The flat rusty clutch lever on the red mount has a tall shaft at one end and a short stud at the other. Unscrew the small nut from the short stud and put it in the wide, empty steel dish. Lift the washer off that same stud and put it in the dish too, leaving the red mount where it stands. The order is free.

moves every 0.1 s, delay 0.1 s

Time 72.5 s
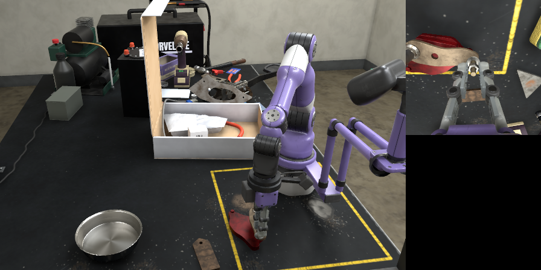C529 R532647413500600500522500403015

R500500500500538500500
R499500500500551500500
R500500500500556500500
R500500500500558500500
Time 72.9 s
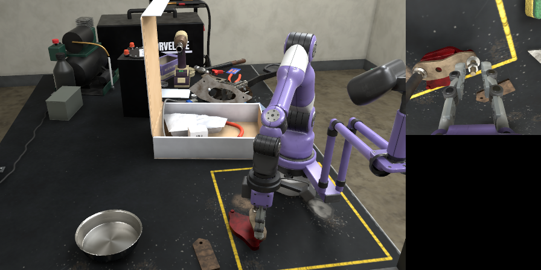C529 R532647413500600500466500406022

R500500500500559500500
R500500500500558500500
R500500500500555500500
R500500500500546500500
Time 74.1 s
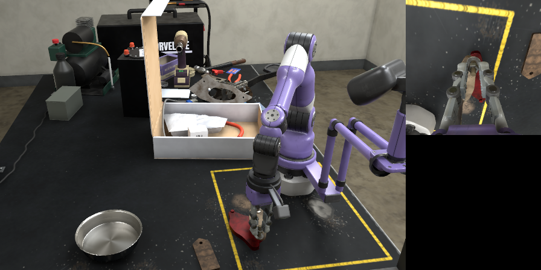C529 R532647413500600500409500460015

R500499500500442500500
R500499500500443500500
R500500500500445500500
R500500500500454500500
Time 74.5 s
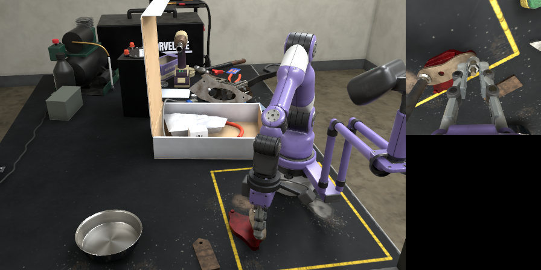C529 R532647413500600500473500404015

R500499500500464500510
R500499500500473500507
R500500500500481500500
R500500500500489500500
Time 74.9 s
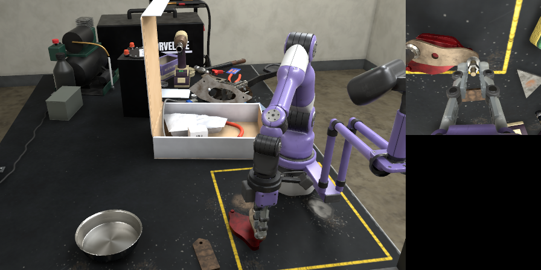C529 R532647413500600500523500403015

hold
hold
hold
hold
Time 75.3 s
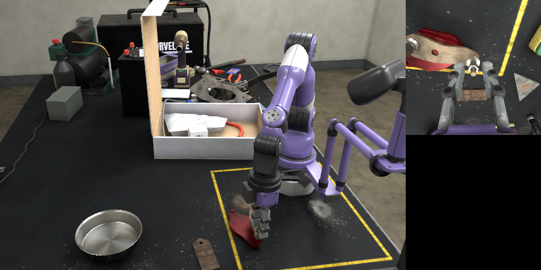C529 R532647413500600500529500404023

hold
hold
R500500500500522500500
R500500500500543500500
R500500500500553500500
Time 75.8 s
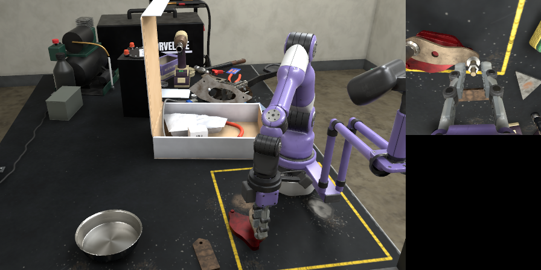C529 R532647413500600500525500403022

R500500500500557500500
R500500500500558500500
R500500500500558500500
R500500500500558500500
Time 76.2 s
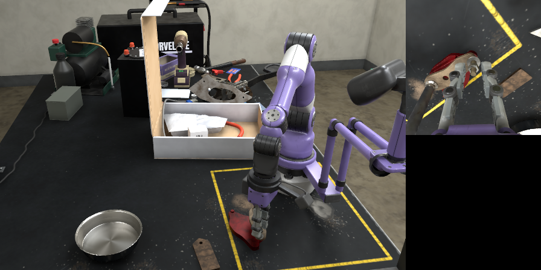C529 R532647413500600500437500422022

R500500500500555500500
R500500500500546501500
R500500500500535501489
R500500500500526500500
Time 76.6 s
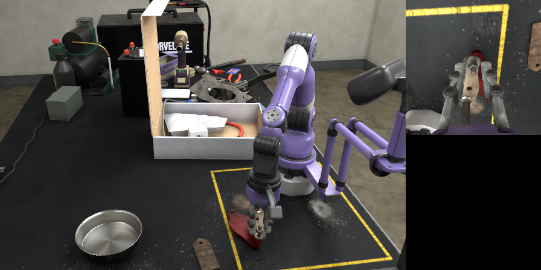C529 R532647413500600500400500492022

R500500500500516500500
R500500500500490500500
R500500500500463500500
R500500500500448500500
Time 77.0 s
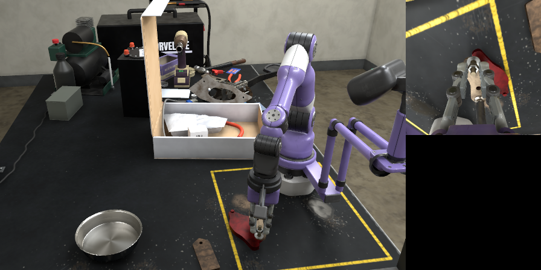C529 R532647413500600500401500515015

R500499500500443500500
R500499500500441500495
R500500500500442500504
R500499500500443499500
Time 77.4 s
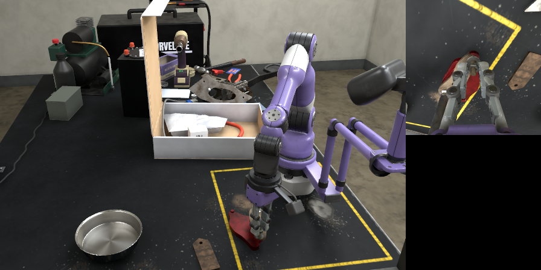C529 R532647413500600500427500432015

R500499500500445499500
R500500500500454500500
R500500500500464500510
R500500500500473500507
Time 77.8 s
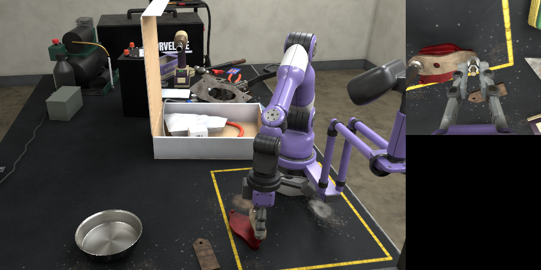C529 R532647413500600500498500400015

R500500500500484500500
R500500500500511500500
R500500500500537500500
R500500500500552500500
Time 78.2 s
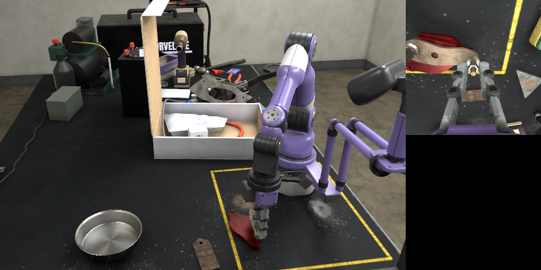C529 R532647413500600500515500401020

R500500500500557500500
R500499500500558500500
R500499500500558500500
R500500500500558500500
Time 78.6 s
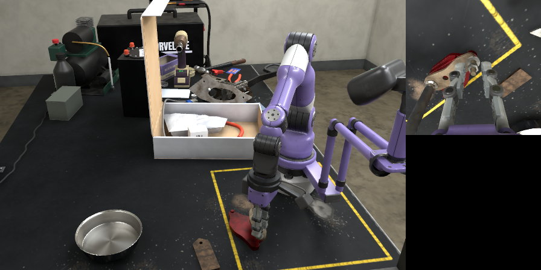C529 R532647413500600500437500422022

R500500500500555500500
R500500500500546500500
R500500500500535500489
R500500500500526500500
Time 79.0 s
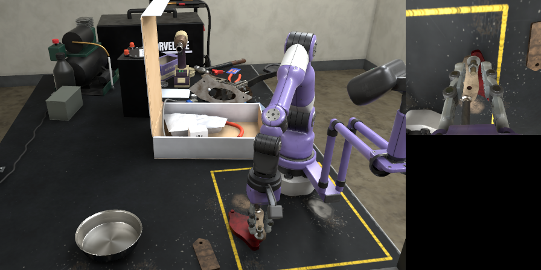C529 R532647413500600500401500485022

R500500500500516500500
R500500500500490500500
R500500500500463500500
R500500500500448500500
